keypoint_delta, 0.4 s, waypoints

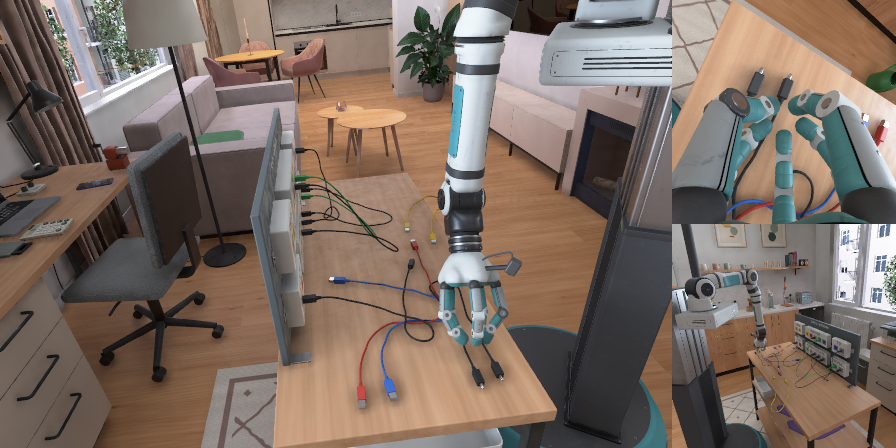R 197 551 543, -3 79 -61, -94 19 30, 25, tips 0 -20 146, 19 -6 147, 12 16 147, -12 17 146, -19 -6 147. Base. Camera 1410, -4 48 87, 100 9 0

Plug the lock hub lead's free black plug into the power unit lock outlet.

R501488527505500498497501501t500500500i500500500m500500500r500500500l500500500
